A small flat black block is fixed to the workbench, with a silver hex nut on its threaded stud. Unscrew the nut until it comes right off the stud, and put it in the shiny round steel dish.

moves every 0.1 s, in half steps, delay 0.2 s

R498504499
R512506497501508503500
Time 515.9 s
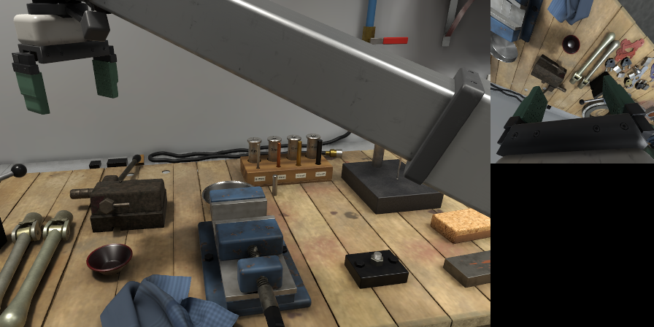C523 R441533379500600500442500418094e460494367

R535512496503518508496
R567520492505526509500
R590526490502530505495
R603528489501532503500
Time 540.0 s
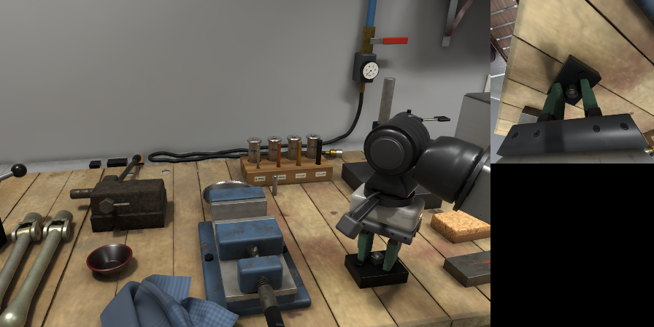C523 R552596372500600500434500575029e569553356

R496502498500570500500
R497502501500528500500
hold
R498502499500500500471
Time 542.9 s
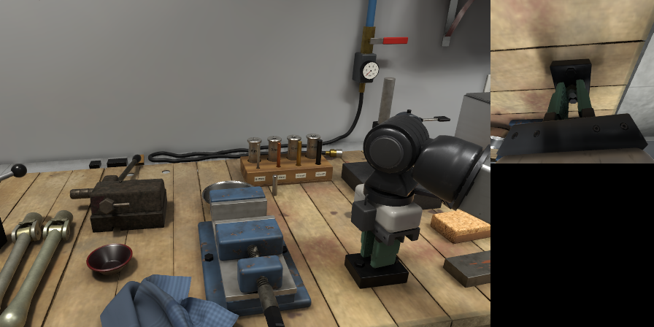C523 R552596372500600500547500412017e569552356

R497496501500386500500
R498496499502386501500
R498496499502386501500
R496498500500386500500
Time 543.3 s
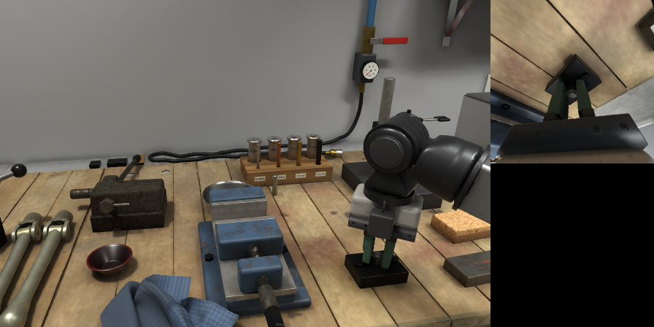C523 R552595372500600500596500474017e569552356

R496502500501386498500
R498502499501394498500
R498502499500432500500
R498502499500472500500
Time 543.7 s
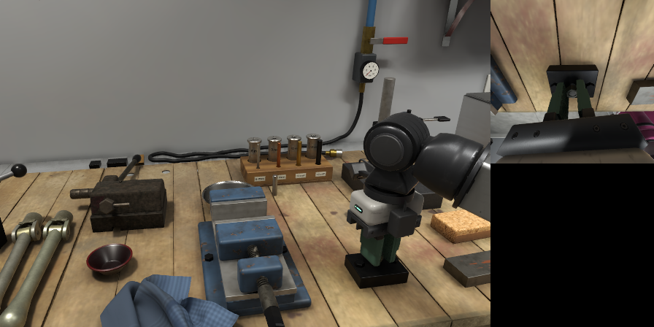C523 R552595372500600500587500550017e569552356

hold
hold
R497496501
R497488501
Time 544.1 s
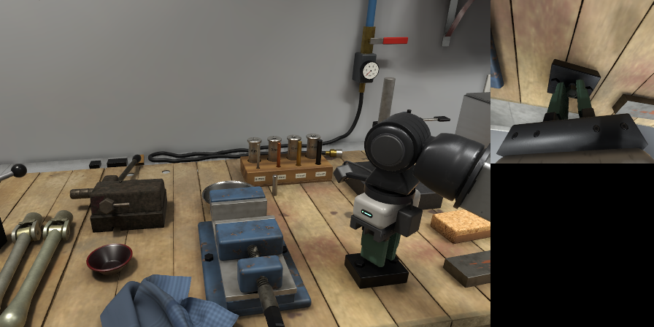C523 R552595372500600500580500560017e569552355

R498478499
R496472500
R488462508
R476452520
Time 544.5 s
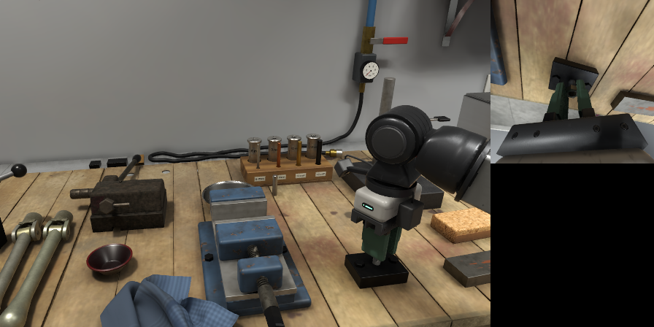C523 R552590372500600500580500560018e569548356

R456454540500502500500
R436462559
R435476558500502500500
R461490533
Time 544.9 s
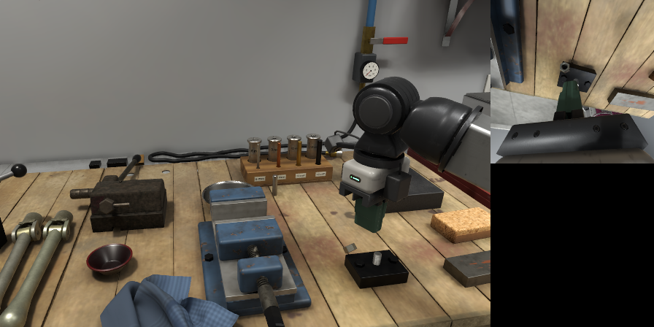C523 R545581380500600500580500559000e561539363

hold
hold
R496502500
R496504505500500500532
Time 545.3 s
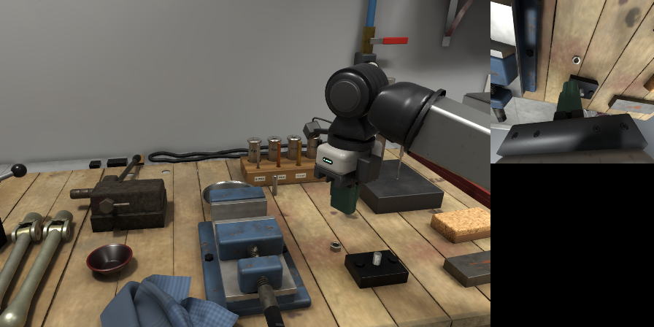C523 R540579384500600500581500559000e556538367

R497514516
R498526523498502499540
R497544523498502499533
R496556514
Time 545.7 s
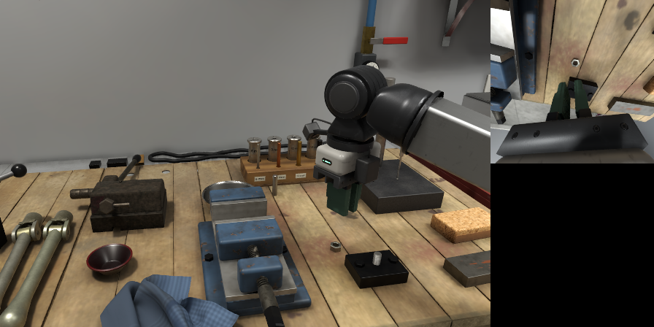C523 R540581386500600500581500559027e556539369

R498552505
R498538504503498499500
R497522501
hold
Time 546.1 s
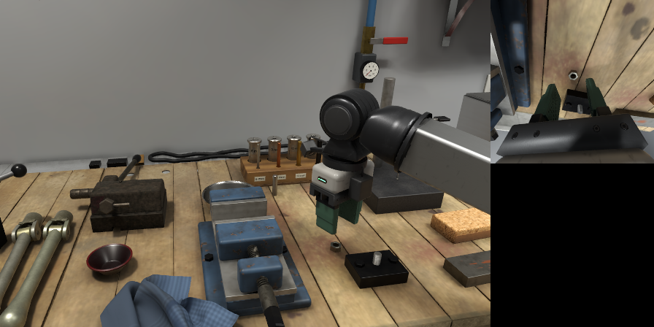C523 R540591389500600500581500559045e556548372

hold
R498502499500500500493
R499516502
R498530504498500499487
R498538504
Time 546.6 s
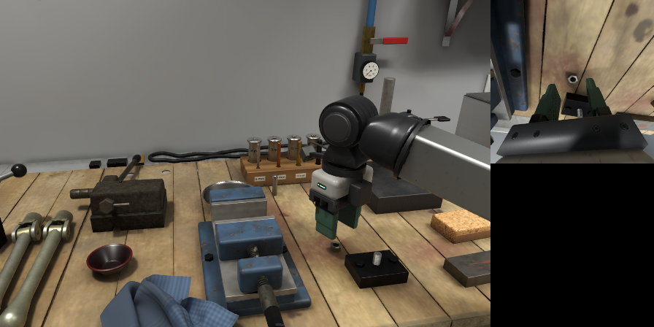C523 R540592389500600500581500559039e556550372

R499540502
R500534500
R498524499500502500500
R497514501
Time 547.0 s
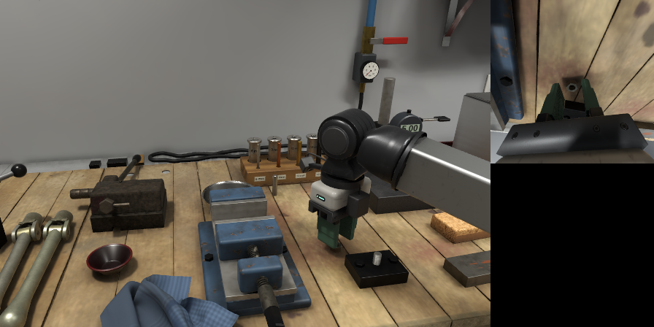C523 R540600390500600500581500559032e556556372

hold
hold
R498502499500500500468
hold
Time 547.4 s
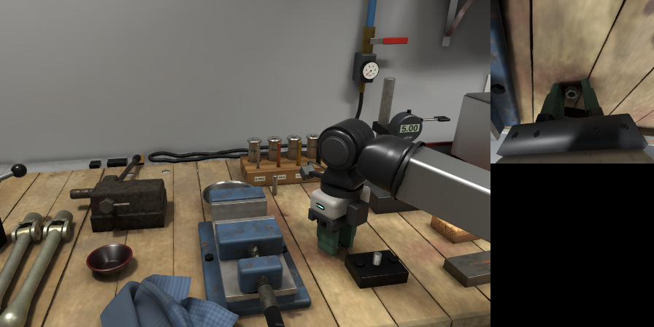C523 R540602390500600500581500558032e556558373

hold
hold
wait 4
R496496498
R496488498
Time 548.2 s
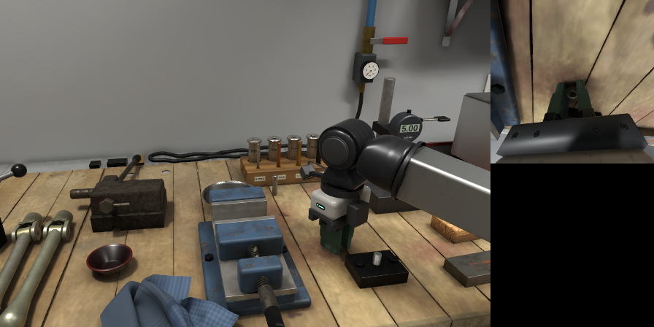C523 R540602390500600500581500558017e556558373

R497478501
R497470501
R494454504
R485438509
